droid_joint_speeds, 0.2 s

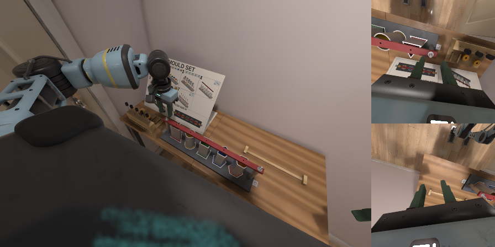R joints 117 76 -98 132 -85 91 -149, 338 -331 196, 0 0 -100, -41 91 0, 38. L joints 98 59 -84 112 88 -92 47, 429 298 151, -3 0 -100, 9 100 0, 39. Torso joints 485. Base. Head 28 51. Camera 123 35 552, 56 30 -77, 47 -88 0

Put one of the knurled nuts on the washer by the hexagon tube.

[0.00, 0.00, 0.00, 0.00, 0.00, 0.00, 0.00, 0.66, 0.00, 0.23, 0.07, -0.13, 0.02, -0.03, -0.33, 0.64, 0.000, 0.000, 0.000, 0.00, 0.00, 0.00]
